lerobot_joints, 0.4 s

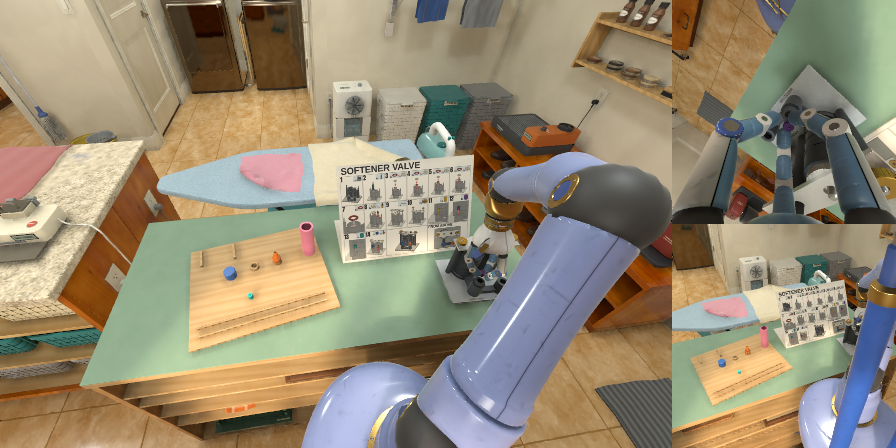R joints 53 35 24 97 -26 62 -24, 400 -301 119, -22 -6 -97, 97 11 -22, 14, tips 0 -15 147, 13 7 147, -13 7 147. Torso joints 574. Base. Camera 20 139 750, 69 -9 -72, -13 -99 0
{"j1.pos": 53.3, "j2.pos": 35.5, "j3.pos": 23.7, "j4.pos": 96.8, "j5.pos": -26.3, "j6.pos": 62.0, "j7.pos": -24.3, "grip.pos": 10, "thumb_x.pos": 0.0, "thumb_y.pos": -14.6, "thumb_z.pos": 146.6, "index_x.pos": 13.2, "index_y.pos": 7.1, "index_z.pos": 146.8, "middle_x.pos": -12.9, "middle_y.pos": 7.2, "middle_z.pos": 146.6, "t1.pos": 573.9, "forward.pos": 0.0, "left.pos": 0.0, "turn_left.pos": 0.0}

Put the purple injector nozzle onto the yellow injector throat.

{"j1.pos": 54.1, "j2.pos": 38.1, "j3.pos": 24.3, "j4.pos": 96.2, "j5.pos": -29.2, "j6.pos": 60.5, "j7.pos": -22.6, "grip.pos": 0, "thumb_x.pos": 0.0, "thumb_y.pos": -14.4, "thumb_z.pos": 146.5, "index_x.pos": 7.7, "index_y.pos": 6.7, "index_z.pos": 144.9, "middle_x.pos": -8.3, "middle_y.pos": 6.1, "middle_z.pos": 144.8, "t1.pos": 574.5, "forward.pos": 0.0, "left.pos": 0.0, "turn_left.pos": 0.0}
